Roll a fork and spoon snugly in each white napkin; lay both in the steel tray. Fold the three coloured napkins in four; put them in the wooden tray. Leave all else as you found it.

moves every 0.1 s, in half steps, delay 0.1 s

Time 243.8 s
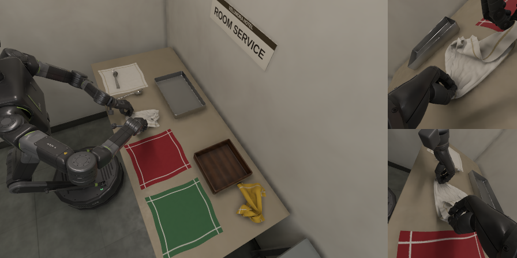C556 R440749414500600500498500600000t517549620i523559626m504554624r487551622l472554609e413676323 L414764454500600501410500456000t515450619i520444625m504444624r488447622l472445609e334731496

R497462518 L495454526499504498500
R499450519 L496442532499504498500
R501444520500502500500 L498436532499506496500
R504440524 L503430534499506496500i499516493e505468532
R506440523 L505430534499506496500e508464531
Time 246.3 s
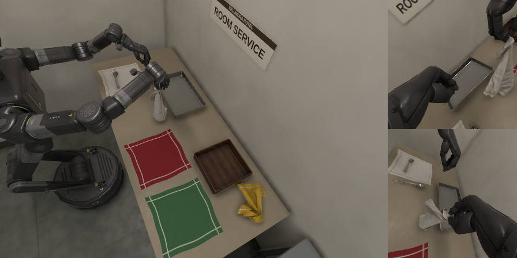C556 R472689443500600500507500600000t517549620i523559626m504554624r487551622l472554609e420654363 L447691494513599494403512480000t514446619i524448624m504446624r488449622l473448609e352689511

R505496503 Ll500499500
Li498515493
L496498499500500500500
Lt504488494i497512495m501505498
Lt502496498i497505498m500503499
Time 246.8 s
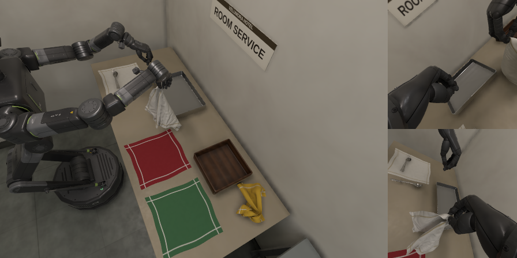C556 R474689444500600500507500600000t517549620i523559626m504554624r487551622l472554609e420654368 L449690495514599494403513481000t515446619i524450624m504446624r488449622l473447609e353687510

Lt501505501i498500500m500501500
Lt500510503i500498502m500500501
Li500498502m500499501
Lt500509502i500498501
hold
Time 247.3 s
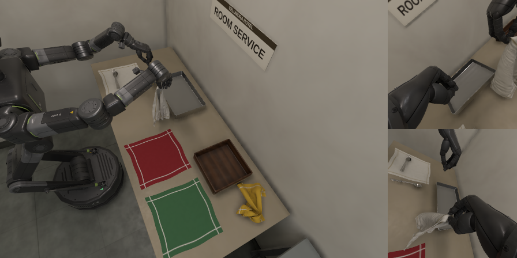C556 R474689444500600499507500600000t517549620i523559626m504554624r487551622l472554609e420654368 L449690495514599494403513481000t513450620i523448626m504446625r488449622l473447609e353687510

hold
hold
Lt501496499i500503499m500502499
Lt500507502i500502500m500503500
Lt500505502m500504500
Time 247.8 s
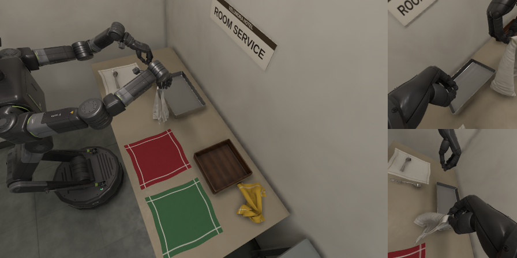C556 R474689444500600500507500600000t517549620i523559626m504554624r487551622l472554609e420654368 L449690495514599494403513481000t514455621i523447626m503446625r488449622l473447609e353687510

Li499502500
Lt501501501
hold
Lt501499501
Lt501498501i499501499m501501500
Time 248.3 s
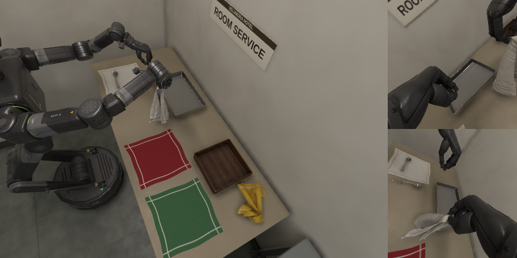C556 R474689444500600500507500600000t517549620i523559626m504554624r487551622l472554609e420654368 L449690495514599494403513481000t514461623i522449626m503449625r488449622l473447609e353687510

Lt501497501
Lt501496501
Lt502490497i499506498m500503499
Lt502488495i499508497m500504498
Lt501498498i500503499m500501499
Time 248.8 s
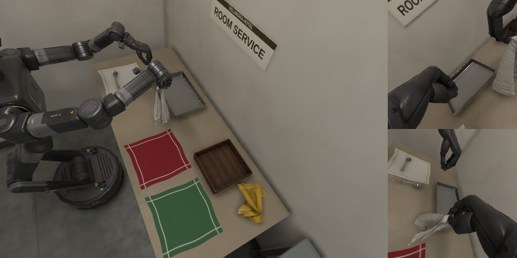C556 R474689444500600500507500600000t517549620i523559626m504554624r487551622l472554609e420654368 L449690495514599494403513481000t515458624i521448626m504450625r488449622l473447609e353687510

Lt501498499i500503499
Li500503499
hold
hold
hold
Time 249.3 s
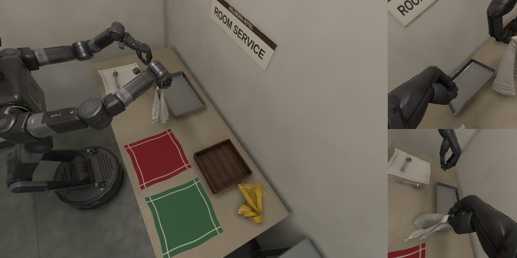C556 R474689444500600500507500600000t517549620i523559626m504554624r487551622l472554609e420654368 L449690495514599494403513481000t514459624i521449625m504450625r488449622l473447609e353687510

hold
hold
hold
hold
hold
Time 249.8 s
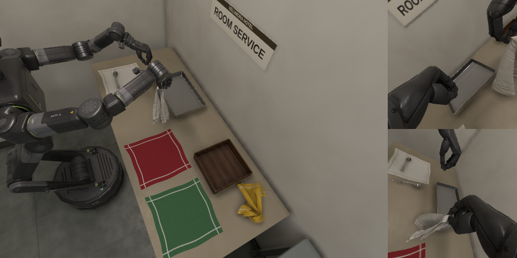C556 R474689444500600500507500600000t517549620i523559626m504554624r487551622l472554609e420654368 L449690495514599494403513481000t514459624i521449625m504450625r488449622l473447609e353687510

hold
hold
hold
hold
R494494500500506500500 L492500502498498499500t501498499i500502499m500499500r500499500l500499500
R492490502502512499500 L485502506493496496500t501499499i500500499m500498500r500498500l500498500
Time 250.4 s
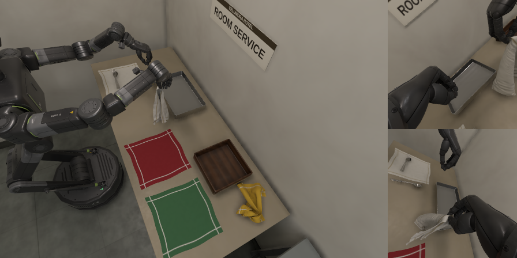C556 R474689444500600500507500600000t517549620i523559626m504554624r487551622l472554609e420654368 L449690495514599494403513481000t514459624i521449625m504450625r488449622l473447609e353687510

R492484502501518498500 L478506510488496495500t501506500i500493500m500493500r500493500l501494500
R491480505501522498500 L473508514486494494500t501503500i500496500m500495500r500495500l500496500
R489478505501528498500 L467510515483492492500t500508501i500491501m500491501r500492500l499492500
R488476508503532497500 L463514516481492493500t500503500i500496500m500496500r500496500l499496500
R488474508503534495500 L461516517479492491500t500508500i500492500m500492500r500492500l500493500
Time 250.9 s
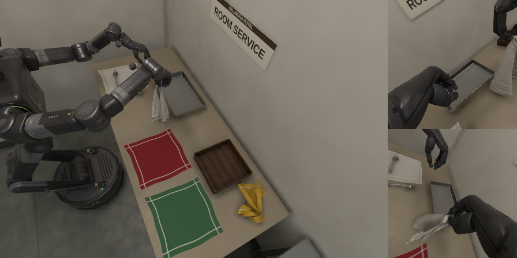C556 R473686445501600500524499597000t517548620i523559626m504554624r487551622l472554609e419651363 L444692498520597485404516475005t515463624i521443625m504443625r488443622l473441609e347694514

R486474510503534495500 L462516514479492491500t500502500i500498500m500498500r500498500l500498500
R486476508503532497500e491464496 L462516514479492491500t500506500i500494500m500494500r500494500l500494500
R488478508503532497500 L464518512479490493500t500503500i500497500m500498500r500497500l500497500
R488476509501534498500 L464520512479490493500t500505500i500495500m500495500r500495500l500495500
R487478512501534498500m500494497 L465518510479492491500i500498500m500498500r500498500
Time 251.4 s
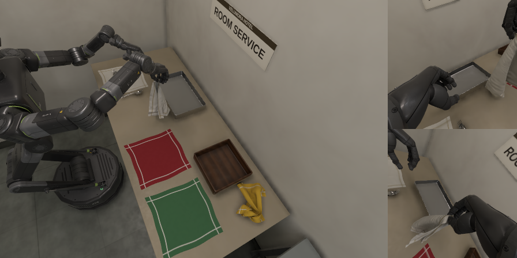C556 R470680448505600502552495585000t517548620i523559626m504554624r487551622l472554609e417642359 L434697501529591469408517464021t515471624i521435625m504435625r488435622l472433609e336705519

R485478512503534497500 L463522510479492491500t500504500i500496500m500496500r500496500l500496500
R484478511503534495500 L465522508479492491500i500498500
R485478512501534496500l500499500 L464524506479492491500t500503500i500497500m500497500r500497500l500497500
R485480512501534498500e481466528 L466524505481492493500t500503500i500498500m500498500r500498500l500497500
R485482514503534497500e479468531 L466524503481490493500t500503500i500497500m500497500r500497500
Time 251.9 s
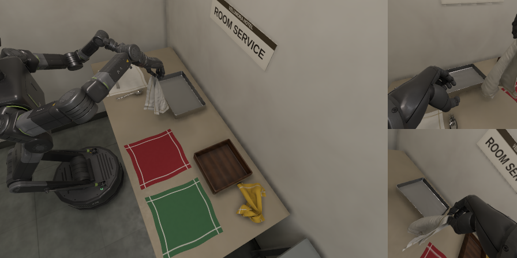C556 R467674451509600502575492565000t517549620i523559626m503553624r487551622l472553609e413634362 L426703503539581455413516454030t515475624i521431625m504430625r488430622l472428609e323716520

R485482512503532497500e482472532 L467524501479490491500t500503500i500497500l500497500
R485484512501532498500e481476536 L468528498479492491500m500497500r500497500
R483482515501534498500 L470528498479492491500t500503500i500497500m500497500l501497500
R484484517503534495500 L470528496479492493500r500498500
R484484517503534495500 L469530494481492491500t500503500i500497500m500498500r500498500l500498500
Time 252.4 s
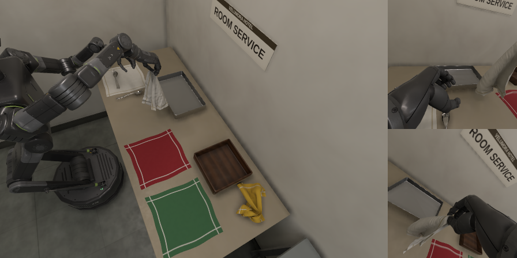C556 R463671455511599500591489539000t517549620i523559626m503553624r487551622l472553609e408626370 L418709503549568445418513444038t515479624i521427625m504426625r488426622l472424609e310727517

R486488516503534497500 L473530491481490491500m500498500r500498500l500498500
R484488517503532497500 L474530488479490491500t500503500i500498500m500498500r500497500l500497500
R484490517501532498500 L476530488479492491500i500498500m500498500
R484490517501534498500 L476532488479492493500t501503500i500498500m500498500r500497500l500498500
R484492519501534498500 L477532485481492493500i500498500m500498500l500498500
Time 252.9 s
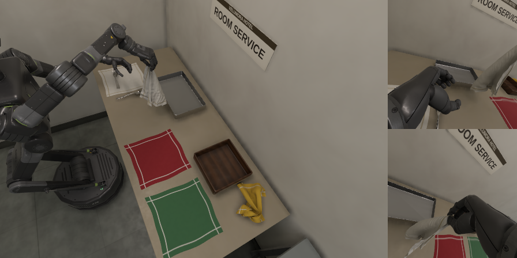C556 R460668460515599499598486510000t517549620i523559626m503553624r487551622l472553609e402623382 L411717502558553438424508435045t514483624i521423625m504423625r487423622l473420610e298736509

R484492517503532495500 L479532483481492491500t500503500i499498500m500498500r500498500l500498500
R485494514501528496500 L483528484481492493500i499498500m500498500r500498500l500498500
R489496511501524498500 L487522483484494494500t500502500i500497500m500498500r500498500l500498500
R492498510502518499500e495520535 L491516488490494494500t500502500m500497500r500498500l500498500
R493498506502514499500e500520523 L493512489493496496500m500498500r500498500
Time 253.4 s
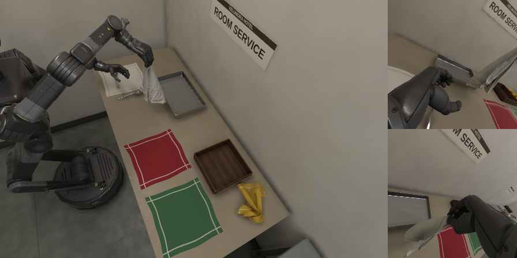C556 R456666465517599496597483482000t517548620i523559626m503553624r487551622l472553609e397625396 L407725498566538435429501429051t515486624i521420625m504420625r487419622l472417610e288743499

L496506493i500499500
R498498499
hold
hold
hold
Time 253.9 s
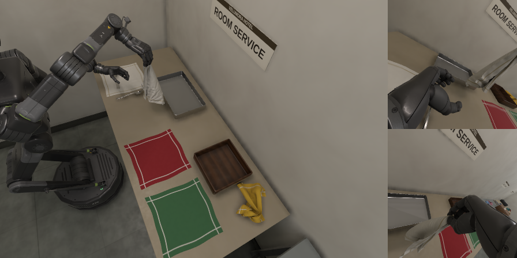C556 R455666467517599496596483476000t517549620i523559626m503553624r487551622l472553609e397628399 L406727497568534435430500428054t515488624i521418625m504418625r487418622l472416610e286745496

hold
L501498496
hold
hold
L499498496
